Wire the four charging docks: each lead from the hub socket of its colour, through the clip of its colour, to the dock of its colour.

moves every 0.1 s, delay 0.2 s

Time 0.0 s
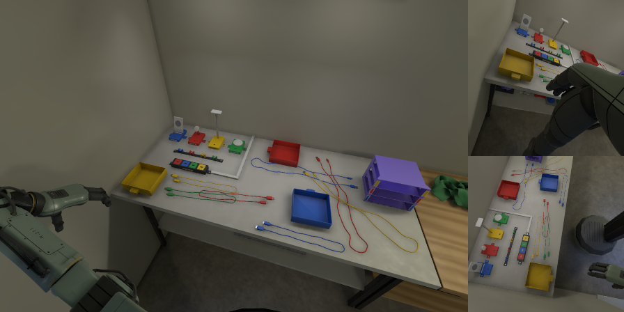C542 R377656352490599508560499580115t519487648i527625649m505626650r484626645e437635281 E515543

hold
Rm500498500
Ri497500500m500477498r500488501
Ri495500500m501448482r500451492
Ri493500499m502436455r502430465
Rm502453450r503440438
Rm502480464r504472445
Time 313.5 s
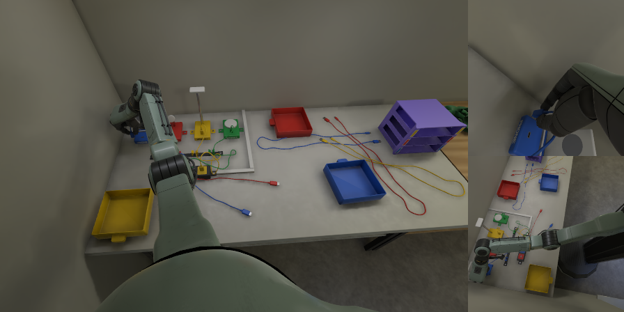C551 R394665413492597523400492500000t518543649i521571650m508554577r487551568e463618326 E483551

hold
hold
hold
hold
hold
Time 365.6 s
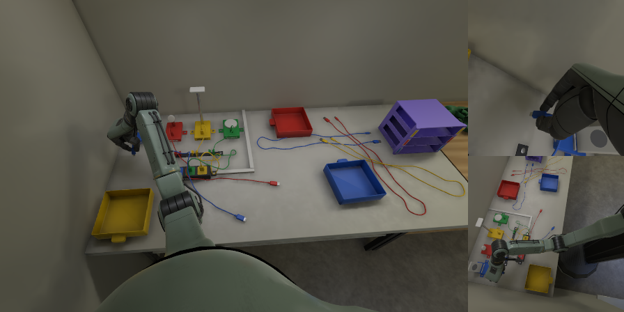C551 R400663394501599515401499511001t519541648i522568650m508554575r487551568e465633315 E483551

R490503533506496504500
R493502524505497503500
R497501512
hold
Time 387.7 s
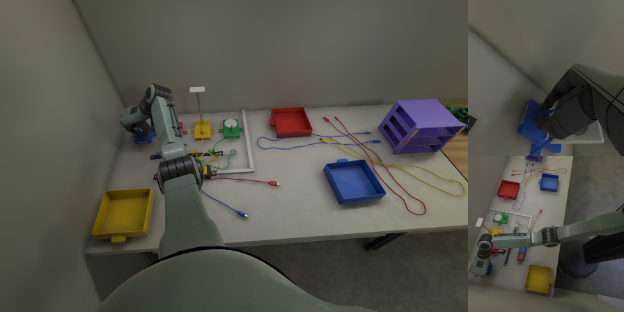C551 R401670416490597522401489502001t518541648i522568650m509554575r487551568e468619327 E483551

hold
R500499500501502501500t502513496i502486495
Rt502512497i502488496
Rt501507498i501493498
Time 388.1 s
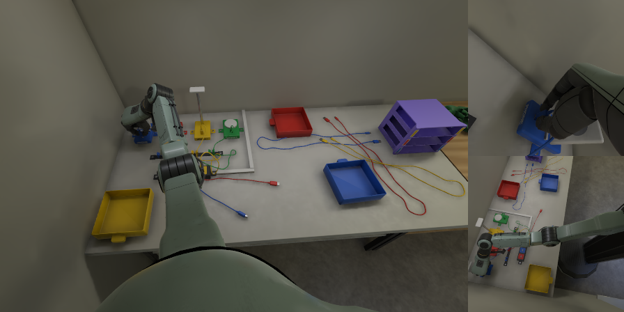C551 R401670416488597523401487502002t519540648i522568650m509554575r487551568e468620327 E483551

hold
Rm500500501
hold
hold
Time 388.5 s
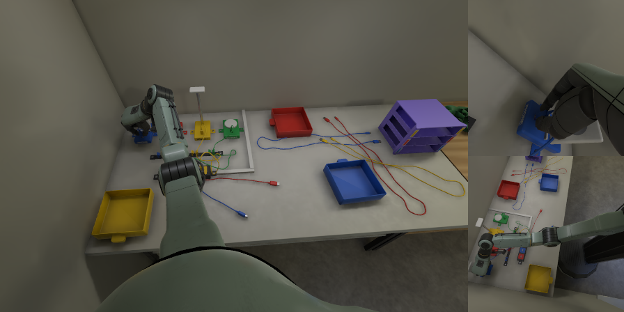C551 R401670416488597523401487502002t519540649i522569650m509554576r487551568e468620326 E483551

R500499500500500501500
hold
R501500500500500503500
R501500500500500505500
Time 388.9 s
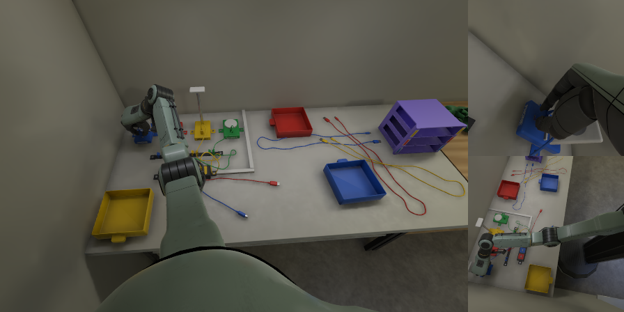C551 R401669416487596523401486502002t519540649i522569650m509554576r487551568e468621326 E483551

R502500500501500505500
R501501500501500505500
hold
R500500500
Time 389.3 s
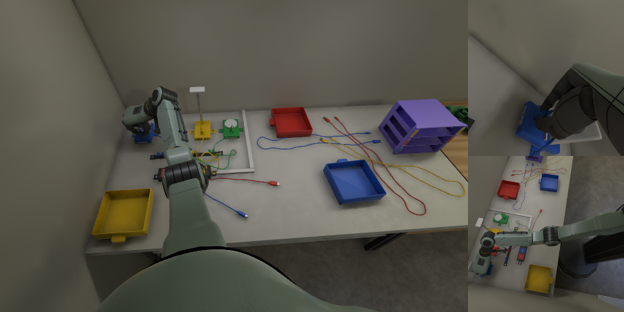C551 R401669416480595524402479502003t519540649i522569650m509554576r487551568e471623325 E483551

hold
hold
hold
R499500500500500501500
hold
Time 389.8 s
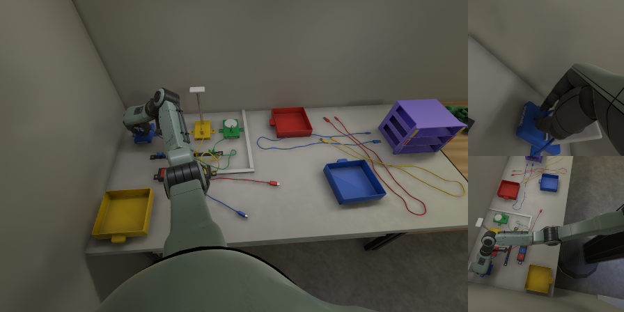C551 R401669416479595524402478502003t519540649i522568650m509554576r487551568e471623325 E483551

hold
R500501500t499507498r500500501
hold
hold
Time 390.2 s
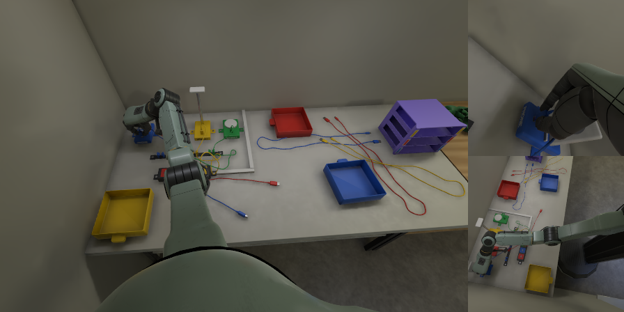C551 R401669416479595524403477502002t519540649i522568650m509554576r487551568e471623325 E483551

hold
R501501500
hold
hold
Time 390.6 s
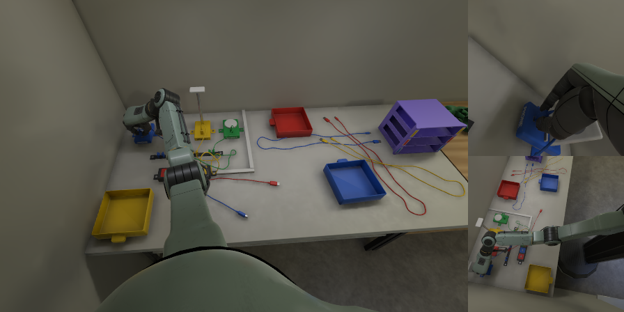C551 R401669416478595524403477502002t518540648i522568650m509554576r487551569e471624325 E483551

hold
hold
R501500499
hold
hold
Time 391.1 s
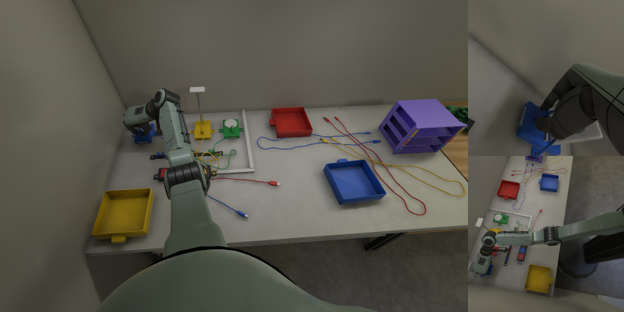C551 R401669416478595524403477502002t518540648i522568650m509554576r487551569e471624325 E483551

Rt501507498
hold
hold
R500501500
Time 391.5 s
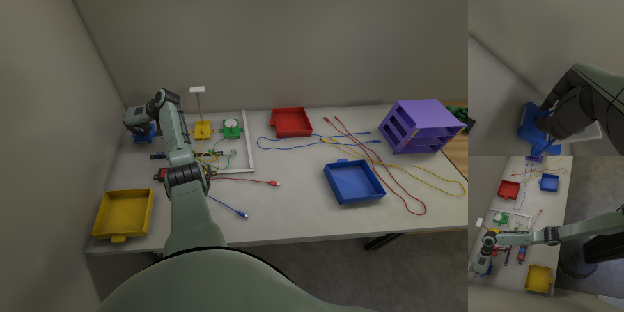C551 R401669416478595524403477502002t518540648i522568650m509554576r487551569e471624325 E483551

hold
R500501500
hold
R500502500t501508498
Rt502510497i502491497r500500499
Rt502511497i502489497
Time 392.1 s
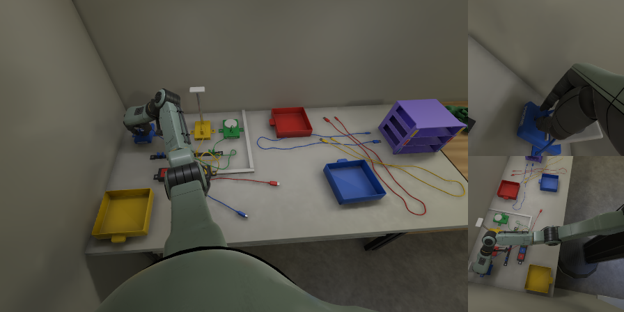C551 R401670416478595524403477502002t518540648i522568650m509554576r487551569e471624325 E483551

Rt502513497i502488496
Rt502514496i502486495m500500499
Rt502515495i502485494
hold
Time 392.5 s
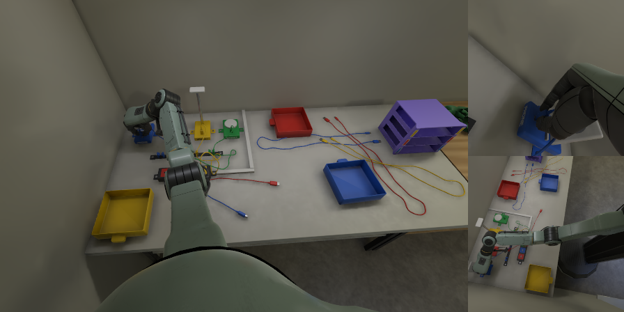C551 R401670416478595524403477502002t518540648i522568650m509554576r487551568e471624325 E483551

R500501500
R500500500
R500499500
Rt502512497i502489497
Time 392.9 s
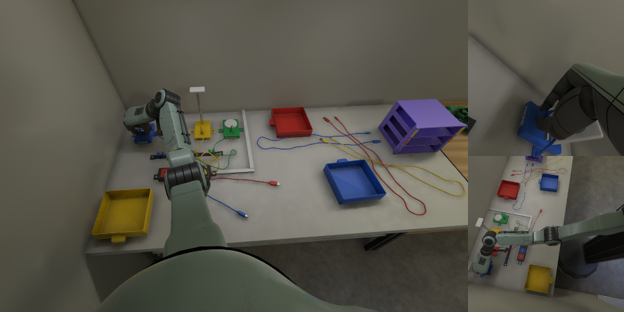C551 R401670416479595524403477502001t518540648i522568650m509554576r487551568e471624325 E483551

Rt502508498i501493498
R500500499t502507498i501494498
Rm500500501
hold
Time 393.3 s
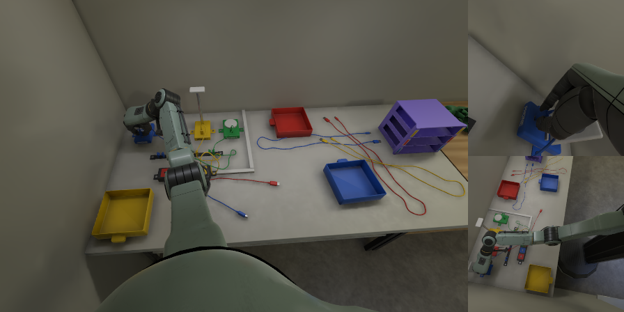C551 R401670415479595524403477502002t518540648i522568650m509554575r487551568e471624325 E483551

R500501500
hold
R500501500
R500502500
hold
Rt501508498i501492498
Rt502510498i502490497
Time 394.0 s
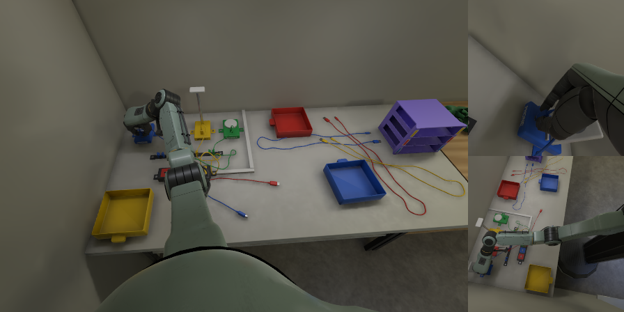C551 R401670415478595524403477502002t518540648i522569650m509554576r487551568e471624325 E483551

Rt502511497i502489496
Rt502513497i502487496
Rt502515496i502485495m500500499
R500501500500498500500
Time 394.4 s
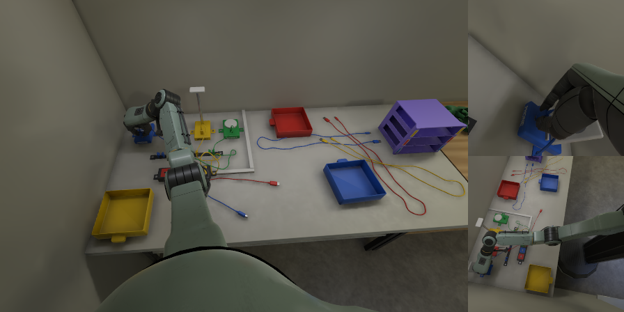C551 R401670415478595524403477502002t518540648i522568650m509554576r487551568e471624325 E483551

Rt503515495
R500501500500502501500
R500501500500503502500
R501501500499499502500
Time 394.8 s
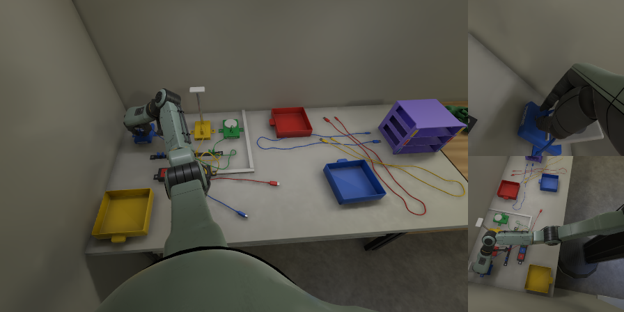C551 R401670415478595524403477502001t518541648i522568650m509554576r487551568e472625325 E483551

R501501500499496501500
R500502501500500501500t503514496
R500502501500503501500t502511497i502488496
R500502500500499500500t502513497i502487496
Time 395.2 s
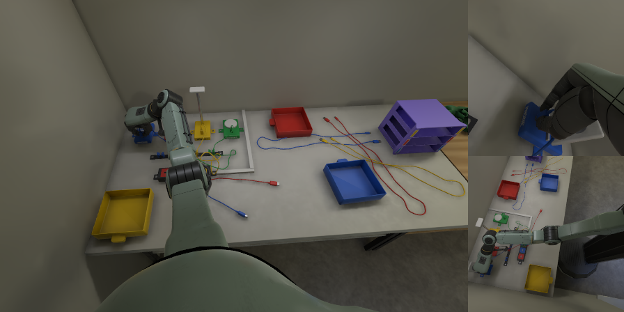C551 R401670415476594523403475501001t518541648i522568650m509554576r487551568e472624325 E483551

R500502500500497500500t503514496i503485495
R500502500500501500500t503516495i503484494
R500502500500503500500
R500503499500499500500
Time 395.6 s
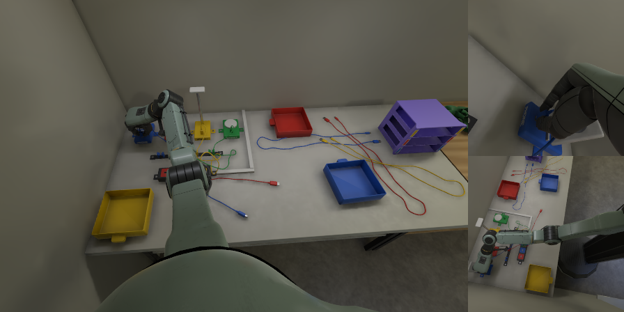C551 R401670415475594523403474501001t518541648i522568650m509554575r487551568e472624325 E483551

R500503500500496500500
R500503501499499500500
hold
R500502500500501499500
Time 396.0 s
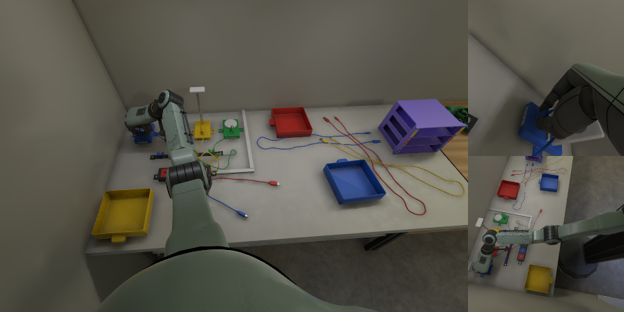C551 R401670416475594523403474499001t518541648i522568650m509554575r487551568e472623326 E483551

hold
hold
R500503500
hold
